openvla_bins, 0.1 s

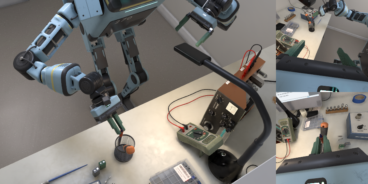R -69 144 1213, 50 85 15, -72 51 -47, 11. L 213 -240 1364, -69 72 -1, -66 -63 42, 110. Camera 1259, 10 -59 -80

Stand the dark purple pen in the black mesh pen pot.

127 135 137 128 128 128 0 128 128 128 128 128 128 255
